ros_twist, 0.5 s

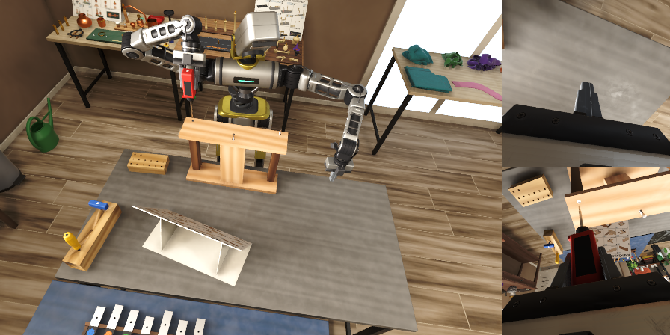R 309 -220 1256, 50 -4 -87, 8 100 0, 42. L 450 420 911, 0 0 -100, 0 100 0, 0. Base. Camera 1228 -14 1921, -63 5 -78, -2 100 8

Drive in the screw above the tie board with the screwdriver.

right_twist: {linear: {x: 0.055, y: 0.100, z: 0.028}, angular: {x: 0.00, y: 0.00, z: 0.47}}
right_gripper: {position: 0.032}
left_twist: {linear: {x: 0.000, y: 0.000, z: 0.000}, angular: {x: 0.00, y: 0.00, z: 0.00}}
left_gripper: {position: 0.000}
cmd_vel: {linear: {x: 0.000, y: 0.000}, angular: {z: 0.000}}
